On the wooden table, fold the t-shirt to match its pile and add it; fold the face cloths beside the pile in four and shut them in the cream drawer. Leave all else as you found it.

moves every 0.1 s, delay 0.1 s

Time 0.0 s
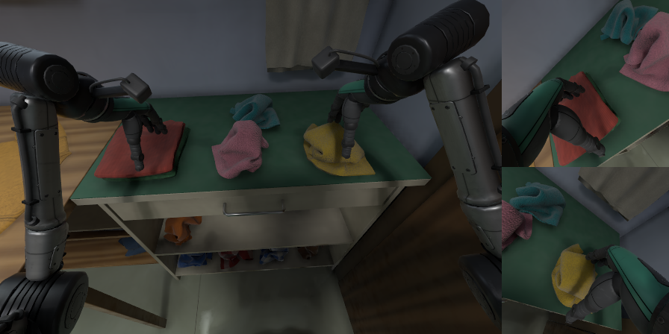C546 R547565331500600500508500600096t515488623i521606624m504606625r487607622l472604602e587575261 L447569329500600500492500400096t515512623i521394624m504394625r487393622l472396602e421587259 E504529

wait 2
E509500
E533498
E566496
E598495
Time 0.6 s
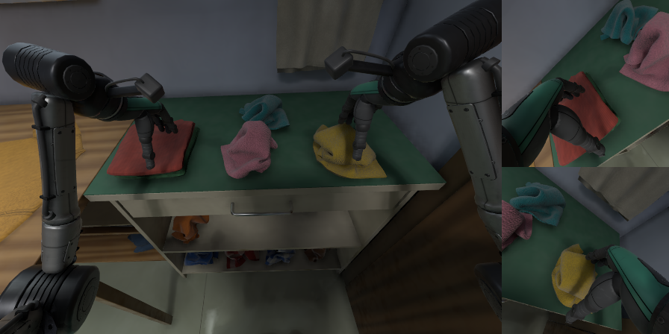C546 R555565328500600500515500599096t515488623i521606624m504606625r487607622l472604602e589575255 L454569333500600500486500401096t515512623i521394624m504394625r487393622l472396602e424588264 E509528

E622494
E633493
E629493
E609494
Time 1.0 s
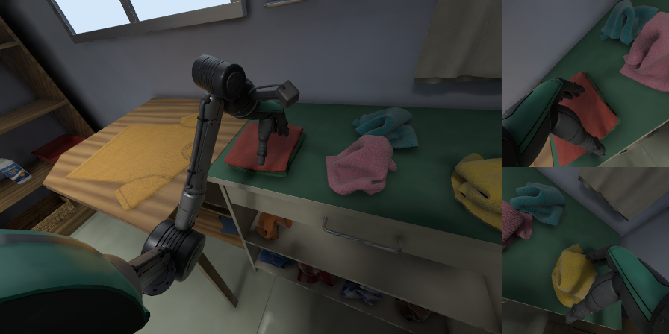C540 R598567290500600500560500580096t515488623i521606624m504606625r487607622l472604602e594577210 L512572342500600500440500420096t515512623i521394624m504394625r487393622l472396602e453590296 E538527

E577496
hold
hold
hold
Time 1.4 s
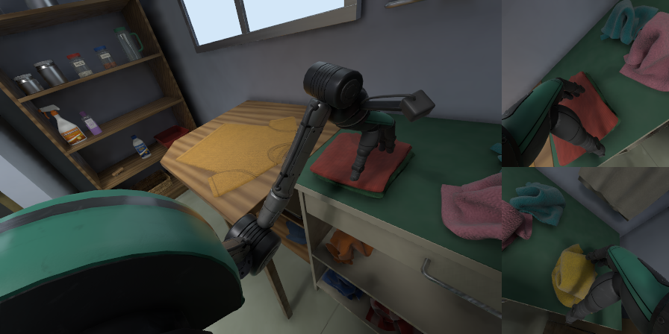C535 R615570255500600500583500556096t515488623i521606624m504606625r487607622l472604602e585580180 L549574332500600500418500443096t515512623i521394624m504394625r487393622l472396602e479593308 E557526

hold
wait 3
E507495
E529481
E558463
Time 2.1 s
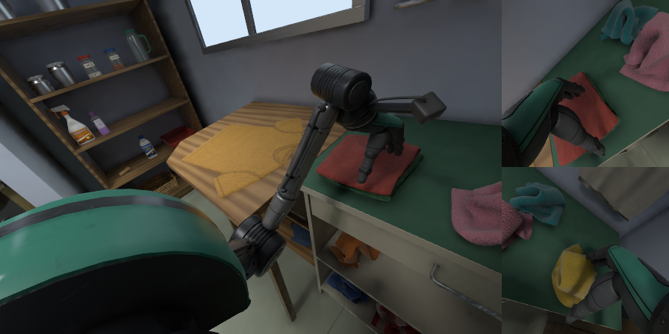C534 R615570252500600500584500554096t515488623i521606624m504606625r487607622l472604602e584580178 L552575331500600500416500446096t515512623i521394624m504394625r487393622l472396602e481593308 E558525

E579450
E579449
E557463
hold
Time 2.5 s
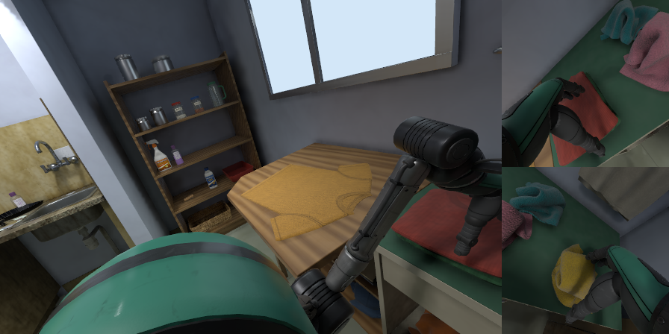C518 R616578215500600500597500526096t515488623i521606624m504606625r487607622l472604602e563588155 L581582310500600500403500474096t515512623i521394624m504394625r487393622l472396602e506601310 E576514

hold
hold
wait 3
R500499500 L500499500
R499496500 L499496500
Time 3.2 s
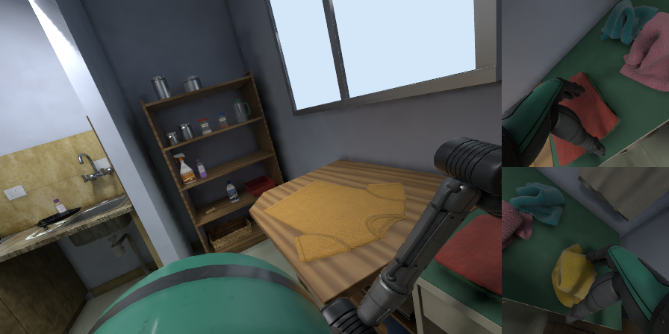C514 R615580207500600500598500518096t515488623i521606624m504606625r487607622l472604602e558590150 L586584304500600500402500481096t515512623i521394624m504394625r487393622l472396602e512602309 E580511

R499491500e497492502 L499491500e497491501
R499484500500500499500e494485502 L499485500500500499500e493482501
R498478500e491478501 L499479500e491475500
R498477499e491476502 L498476500e492473500
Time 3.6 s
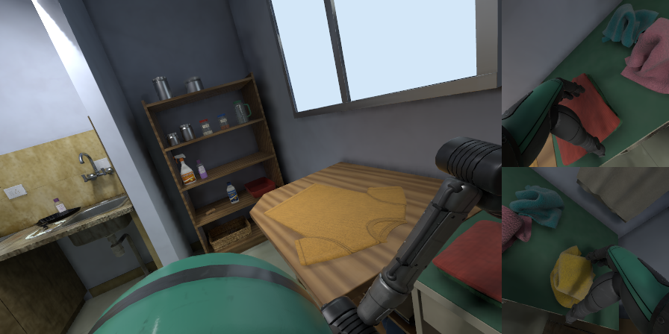C514 R617579207501600500598499518096t515488623i521606624m504606625r487607622l472604602e559590151 L588583304501600500402501482096t515512623i521394624m504394625r487393622l472396602e513602310 E580511

R500472500e493472503 L499472500e495470501
R500475500e493473502 L500475500e494472500
R500477500e493475501 L500477500e494473499
R500478500e492476501 L500479500e493475499
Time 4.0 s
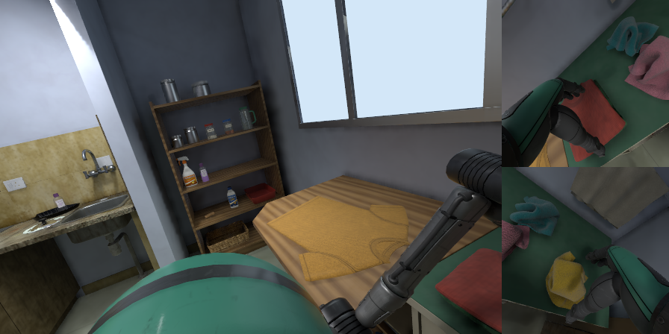C514 R623580208501600500598499518096t515488623i521606624m504606625r487607622l472604602e562590154 L595584305501600500402501482096t515512623i521394624m504394625r487393622l472396602e518601312 E580511

R500479500e492476501 L500479499e493475499
R500479500e492476500 L500479500e493475499
R500481500e492477500 L499480500e493476499
R500481500e493477500 L500481500e493476499
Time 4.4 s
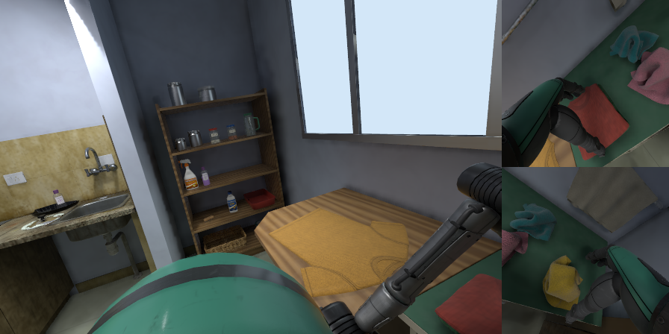C513 R629581209501600500598499518096t515488623i521606624m504606625r487607622l472604602e565590156 L601586306501600500402501482096t515512623i521394624m504394625r487393622l472396602e522601312 E580511

R499480500e493477500 L500480500e494476499
R500479500e494477501 L500479500e495476499
R500480500e494478502 L500480500e495477499
R500481500e494478501 L500481500e495477499
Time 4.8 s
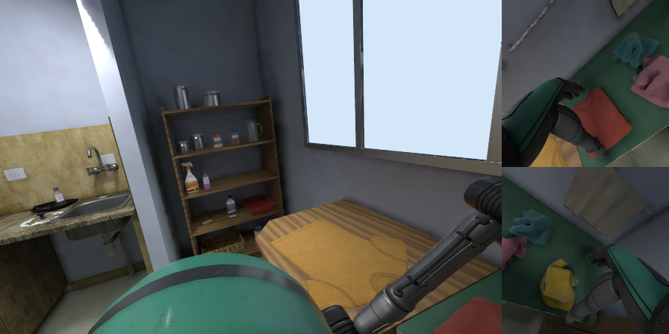C513 R635583210501600500598499518096t515488623i521606624m504606625r487607622l472604602e568590157 L607587307501600500402501482096t515512623i521394624m504394625r487393622l472396602e525600313 E580511

R500480500e494478501 L500480500e495477499
R500480500e495478502 L500480500e496476499
R500481500e495478502 L500480500e496477499
R500481500e495479502 L500481500e496477499
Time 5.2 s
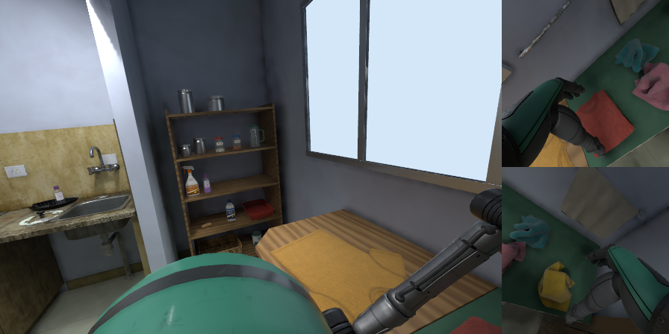C512 R639584210501600500598499518096t515488623i521606624m504606625r487607622l472604602e570590159 L611589307501600500402501482096t515512623i521394624m504394625r487393622l472396602e528600313 E580511

R500483500e495479502 L500483500e495478499
R500486500e494481501 L500487500e494479499
R500491500e494487502 L500492500500500501500e494484500
R500497500500500501500
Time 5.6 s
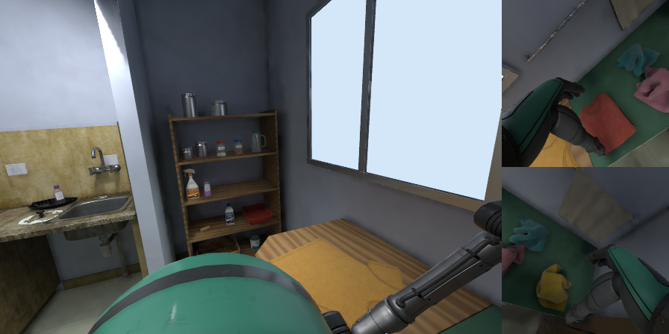C512 R643586211501600500598499518096t515488623i521606624m504606625r487607622l472604602e571591160 L615591308501600500402501482096t515512623i521394624m504394625r487393622l472396602e530600314 E580511

hold
R501500500500500500500
hold
hold
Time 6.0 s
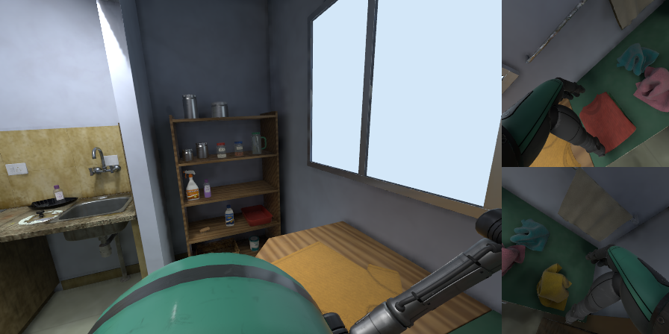C512 R644588211500600500598500518096t515488623i521606624m504606625r487607622l472604602e571591160 L616593308500600500402500482096t515512623i521394624m504394625r487393622l472396602e530600314 E580511

E499501
E485512
E457534
E422560
